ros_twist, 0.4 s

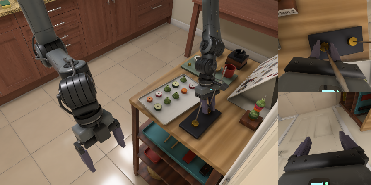R 456 -309 233, 34 0 -94, 0 100 0, 94. L 500 213 38, 40 -14 -91, -32 -95 0, 29. Base. Camera 725 -443 760, -51 49 -71, 69 72 0

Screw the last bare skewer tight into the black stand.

right_twist: {linear: {x: 0.000, y: 0.000, z: 0.000}, angular: {x: 0.00, y: 0.00, z: 0.00}}
right_gripper: {position: 0.094}
left_twist: {linear: {x: -0.001, y: 0.000, z: -0.001}, angular: {x: 0.00, y: 0.01, z: -1.90}}
left_gripper: {position: 0.000}
cmd_vel: {linear: {x: 0.000, y: 0.000}, angular: {z: 0.000}}
